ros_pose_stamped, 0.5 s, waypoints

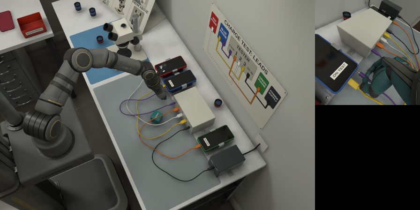R 583 111 38, 28 44 -85, 4 -89 -45, 0, tips 16 29 90, 16 45 92, 6 38 53. Base. Camera 219 -596 1300, 22 45 -87, 90 -43 0
pose: {position: {x: 0.5829, y: 0.1113, z: 0.0383}, orientation: {x: -0.963, y: 0.015, z: -0.143, w: 0.229}}
gripper: {position: 0.0000}
thumb: {thumb_x: 0.0156, thumb_y: 0.0290, thumb_z: 0.0904}
index: {index_x: 0.0156, index_y: 0.0452, index_z: 0.0922}
middle: {middle_x: 0.0056, middle_y: 0.0378, middle_z: 0.0527}
base: {forward: 0.0000, left: 0.0000, turn_left: 0.000}

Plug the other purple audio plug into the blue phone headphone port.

pose: {position: {x: 0.5851, y: 0.1118, z: 0.0382}, orientation: {x: -0.963, y: 0.016, z: -0.143, w: 0.229}}
thumb: {thumb_x: 0.0163, thumb_y: 0.0442, thumb_z: 0.0813}
index: {index_x: 0.0189, index_y: 0.0312, index_z: 0.0822}
middle: {middle_x: 0.0056, middle_y: 0.0371, middle_z: 0.0531}
base: {forward: 0.0000, left: -0.0002, turn_left: 0.000}
